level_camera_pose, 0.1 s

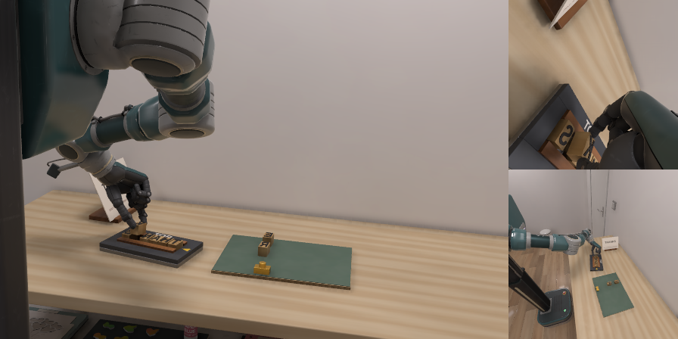R -233 453 1246, 45 83 -31, 38 13 91, 15, tips 15 26 124, 16 68 125, 7 45 63, -10 42 56, -22 42 51. Base. Camera 1363, 1 25 97, 100 -5 0
R442613561545583469538513591015t500500500i500500500m500500500r500500500l500500500 B500500500

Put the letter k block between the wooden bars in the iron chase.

R442615561546584470538513592001t500510498i501490498r500499501
